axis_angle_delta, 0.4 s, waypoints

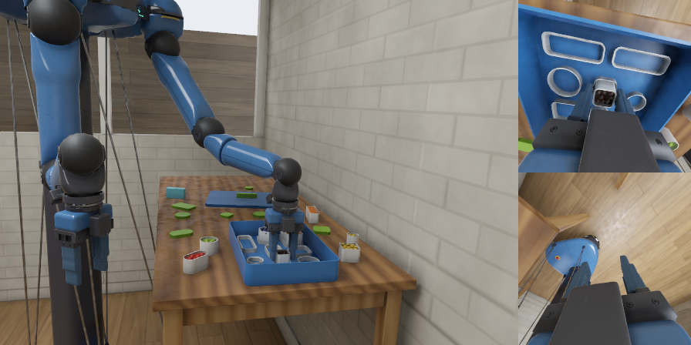R 330 -399 107, 1 0 -100, 0 -100 0, 56. L 597 3 37, 0 0 -100, -85 -53 0, 42. Base. Camera 862 -929 434, -34 92 -18, 94 35 4

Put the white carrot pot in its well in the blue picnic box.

right position: 0.0 0.0 0.0
left position: -0.1 4.7 4.3; rotation: -0.04 -0.22 -0.97 1.2; gripper: 5.0
base: 0.0 0.0 0.0
